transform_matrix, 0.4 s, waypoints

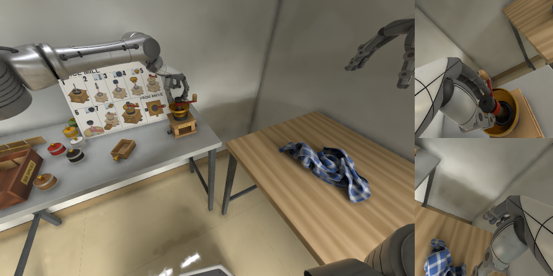R 442 -497 353, -1 0 -100, 100 0 -1, 104, tips 9 -10 133, 25 112 135, 7 113 135, -11 113 131. L 750 -1 174, 0 1 -100, -44 90 1, 35, tips 14 -25 134, 26 -76 136, 6 -76 136, -11 -43 71. Base. Camera 137 -17 490, 72 -13 -68, -18 -98 0
right matrix: -0.002 1.000 -0.005 0.442 1.000 0.002 0.004 -0.497 0.004 -0.005 -1.000 0.353; gripper: 0.104; thumb: 0.009 -0.010 0.133; index: 0.025 0.112 0.135; middle: 0.007 0.113 0.135; ring: -0.011 0.113 0.131
left matrix: -0.900 -0.436 -0.001 0.750 -0.436 0.900 0.005 -0.001 -0.001 0.006 -1.000 0.174; gripper: 0.035; thumb: 0.014 -0.025 0.134; index: 0.026 -0.076 0.136; middle: 0.006 -0.076 0.136; ring: -0.011 -0.043 0.071
base: 0.000 0.000 0.000

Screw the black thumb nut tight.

right matrix: -0.002 1.000 -0.005 0.442 1.000 0.002 0.003 -0.497 0.003 -0.005 -1.000 0.353
left matrix: -0.354 -0.935 -0.004 0.749 -0.935 0.354 0.001 -0.002 0.001 0.004 -1.000 0.174
